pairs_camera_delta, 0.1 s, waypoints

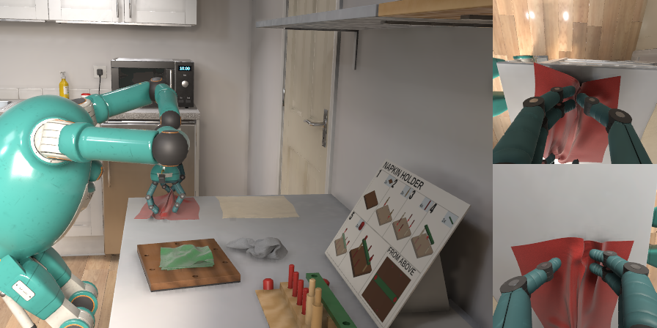R -256 141 1764, -2 97 23, -100 0 -6, 41, tips 0 -29 145, 12 29 146, -12 29 146. L -267 81 1942, -4 97 22, 99 0 16, 0, tips 0 11 145, 12 -7 146, -12 -5 147. Base. Camera 559, 3 -98 -22

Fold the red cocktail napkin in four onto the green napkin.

R: position x=+0 y=+6 z=+1 rotation rx=+0.0 ry=-0.5 rz=-0.1 grip=+7 thumb thumb_x=+0 thumb_y=-4 thumb_z=+1 index index_x=+0 index_y=+3 index_z=+1 middle middle_x=+0 middle_y=+2 middle_z=+1 | L: rotation rx=+0.2 ry=+0.2 rz=-0.9 thumb thumb_x=+0 thumb_y=-12 thumb_z=-5 index index_x=+0 index_y=+9 index_z=-4 middle middle_x=+0 middle_y=+10 middle_z=-4 | base forward=+0 left=+0 turn_left=+0.0
